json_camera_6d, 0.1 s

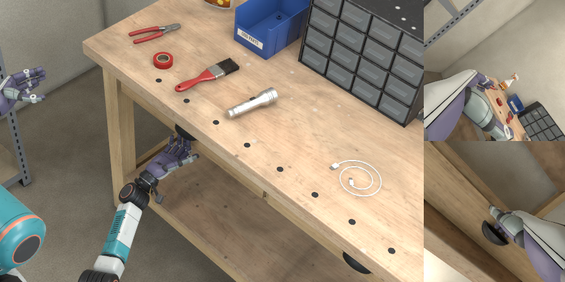R -102 -3 1995, 30 -87 -40, 62 -14 77, 0, tips 64 96 80, 23 88 110, 5 93 116, -14 87 111, -33 77 96. L -462 -155 1770, 98 -16 10, 18 70 -69, 93, tips 15 10 122, 21 -103 119, 4 -105 123, -13 -106 119, -28 -101 98. Camera 1513, 6 -67 -74
{"right": {"position": [-0.102, -0.003, 1.995], "rotation": [0.724, 0.478, -0.498, 0.623, -0.143, 0.769], "gripper": 0.000, "thumb": [0.064, 0.096, 0.080], "index": [0.023, 0.088, 0.110], "middle": [0.005, 0.093, 0.116], "ring": [-0.014, 0.087, 0.111], "little": [-0.033, 0.077, 0.096]}, "left": {"position": [-0.462, -0.155, 1.770], "rotation": [-0.041, -0.694, -0.719, 0.179, 0.703, -0.688], "gripper": 0.093, "thumb": [0.015, 0.010, 0.122], "index": [0.021, -0.103, 0.119], "middle": [0.004, -0.105, 0.123], "ring": [-0.013, -0.106, 0.119], "little": [-0.028, -0.101, 0.098]}}

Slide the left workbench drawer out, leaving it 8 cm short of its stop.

{"right": {"position": [-0.099, -0.013, 1.987], "rotation": [0.725, 0.477, -0.497, 0.621, -0.141, 0.771], "gripper": 0.000, "thumb": [0.064, 0.096, 0.080], "index": [0.023, 0.088, 0.110], "middle": [0.004, 0.093, 0.116], "ring": [-0.014, 0.088, 0.111], "little": [-0.033, 0.077, 0.096]}, "left": {"position": [-0.462, -0.154, 1.770], "rotation": [-0.040, -0.694, -0.719, 0.178, 0.703, -0.689], "gripper": 0.093, "thumb": [0.015, 0.010, 0.122], "index": [0.021, -0.103, 0.119], "middle": [0.004, -0.105, 0.123], "ring": [-0.013, -0.106, 0.119], "little": [-0.028, -0.101, 0.098]}}
